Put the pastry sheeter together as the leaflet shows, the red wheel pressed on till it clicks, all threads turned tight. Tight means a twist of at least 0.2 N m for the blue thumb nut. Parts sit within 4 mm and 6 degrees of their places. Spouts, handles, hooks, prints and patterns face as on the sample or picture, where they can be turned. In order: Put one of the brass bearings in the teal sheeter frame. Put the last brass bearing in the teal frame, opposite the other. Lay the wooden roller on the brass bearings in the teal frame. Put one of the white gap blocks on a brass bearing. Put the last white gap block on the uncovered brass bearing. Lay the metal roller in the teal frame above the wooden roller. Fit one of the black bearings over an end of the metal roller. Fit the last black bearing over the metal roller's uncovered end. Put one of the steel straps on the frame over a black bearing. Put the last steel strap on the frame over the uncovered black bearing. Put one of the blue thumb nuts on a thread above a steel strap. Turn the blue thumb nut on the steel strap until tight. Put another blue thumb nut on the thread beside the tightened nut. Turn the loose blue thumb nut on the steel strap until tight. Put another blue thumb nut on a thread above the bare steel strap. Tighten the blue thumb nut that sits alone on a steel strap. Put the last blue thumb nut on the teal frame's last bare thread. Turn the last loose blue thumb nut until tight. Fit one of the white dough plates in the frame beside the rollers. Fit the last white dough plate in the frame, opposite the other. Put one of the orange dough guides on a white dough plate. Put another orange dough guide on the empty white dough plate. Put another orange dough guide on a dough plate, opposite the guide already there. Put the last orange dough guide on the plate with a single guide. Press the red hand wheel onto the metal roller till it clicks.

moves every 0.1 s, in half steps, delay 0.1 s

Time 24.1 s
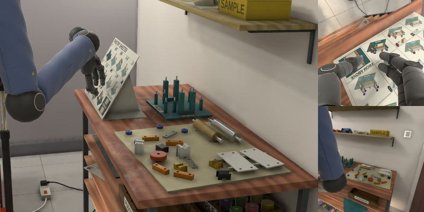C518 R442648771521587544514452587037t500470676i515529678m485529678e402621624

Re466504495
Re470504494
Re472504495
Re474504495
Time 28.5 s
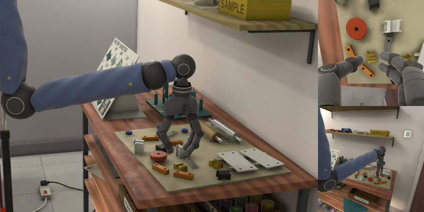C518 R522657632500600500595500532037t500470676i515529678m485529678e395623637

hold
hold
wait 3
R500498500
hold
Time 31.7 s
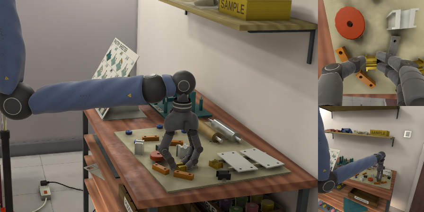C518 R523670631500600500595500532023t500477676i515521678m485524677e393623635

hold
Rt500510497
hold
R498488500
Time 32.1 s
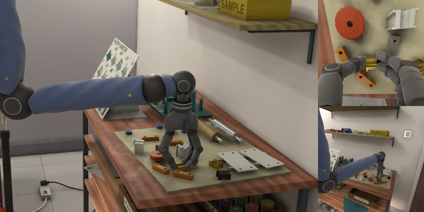C518 R523670631500600500595500532023t500477676i515521678m485524677e393623635

R498478500
R496466507500502500500
R491462520500508498500
R486454540500514498500
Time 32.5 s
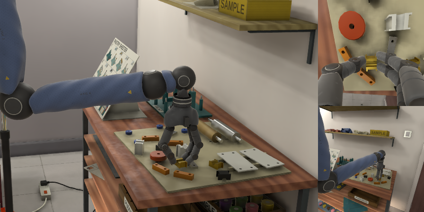C518 R523665633500600500595500531023t500477676i515521678m485524677e394623635

R481446559502520499500
R480446577503526497500
R478458593501530496500e498500501
R479476604500532498500e504500499
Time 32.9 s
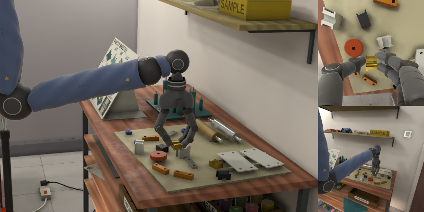C518 R519655647503600500599497515023t500477676i515521678m485524677e392623635

R487492608502532500500e514498502
R492502610504530501500
R494504612504530501500
R494504612502530500500
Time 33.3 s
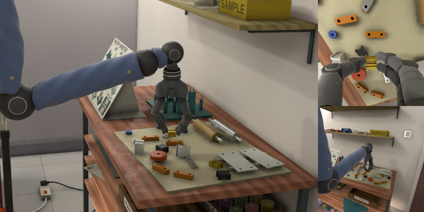C518 R517654670503600500600497491023t500477676i515521678m485524677e393623634

R496502613502532500500
R496500613504532501500
R496498611504530499500
R496496613504530499500
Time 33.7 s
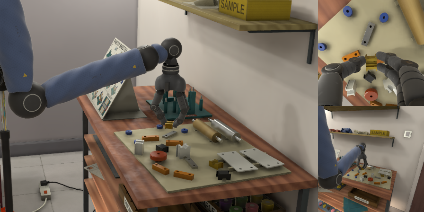C518 R516655695502600500595498468023t500477676i515521678m485524677e401622636

R496494611504532501500
R494492612502532500500
R492490612502530500500
R492484610502530499500
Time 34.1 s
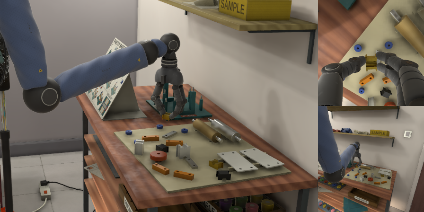C518 R515655719502600500585498447023t500477676i515521678m485524677e410619643

R490480611504530499500
R488478611502530500500
R489476609502530500500
R491474609502532499500
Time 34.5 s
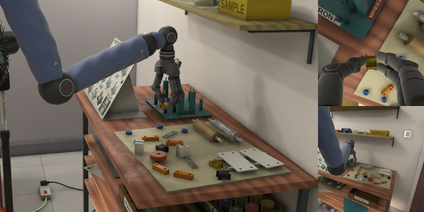C518 R514652743502600500571498430023t500477676i515521678m485524677e420615654

R493472608502532499500
R499470609502532500500
R505470609502532500500
R519472596500532500500
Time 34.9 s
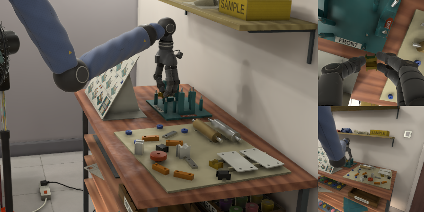C518 R513647767502600499552498415023t500477676i515521678m485524677e429609669

R536476577500530500500
R550482548500524500500
R554486522502520500500
R557488502502518500500
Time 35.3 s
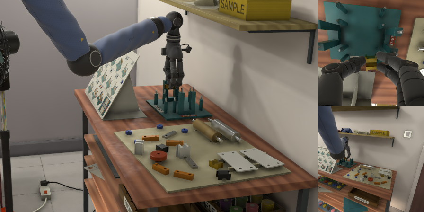C518 R522644781501600498533497406023t500477676i515521678m485524677e438599686

R556492490502516499500
R545494485502512499500
R530496487500508500500
R517496492
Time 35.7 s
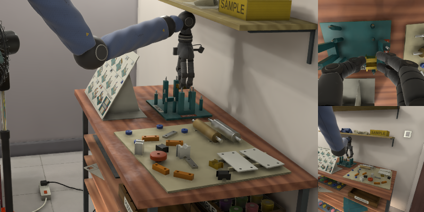C518 R533643780500600499523499403023t500477676i515521678m485524677e443594691

R505496495
R499494498500500498500
hold
hold
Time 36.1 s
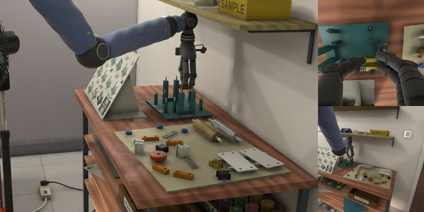C518 R535643779500600499522499402023t500477676i515521678m485524677e444593691

hold
R501494511499500498500
R502490523497498497500
R505486528497498495500
R509486523496498493500
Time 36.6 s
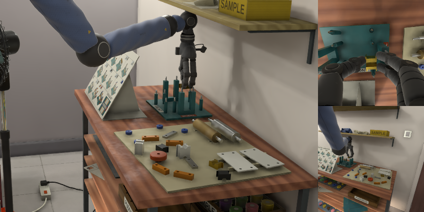C518 R535642782502600497523497403023t500477676i515521678m485524677e445591693

R509484504494498492500
R508482484492500492500
R502486461494500492500
R496490450
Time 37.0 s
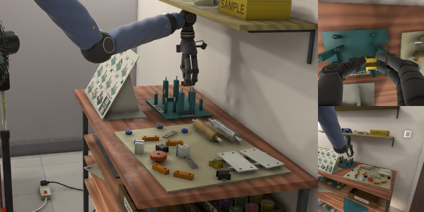C518 R538640783507599492523491403023t500477676i515521678m485524677e449589692

R494496451503502503500
R497502462508502508500
R501510473511502513500
R503514480511502513500
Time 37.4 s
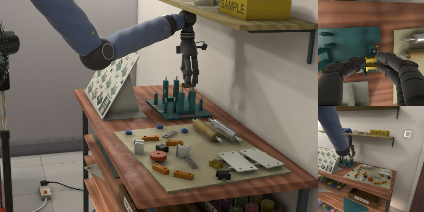C518 R538640773506600494523493403023t500477676i515521678m485524677e448593684

R501510488506502508500
hold
hold
hold
